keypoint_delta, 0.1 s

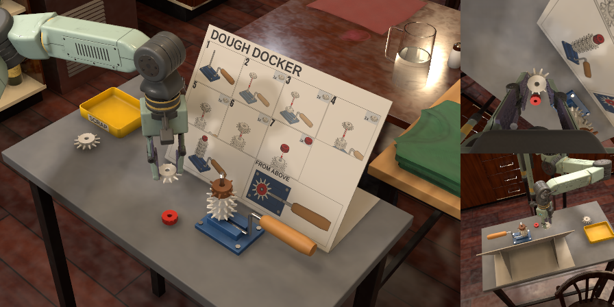R -113 826 958, 0 100 0, 99 0 15, 34. Camera 1723, 1 64 77, 100 -1 0

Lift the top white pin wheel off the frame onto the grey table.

R495530504505500501495500499
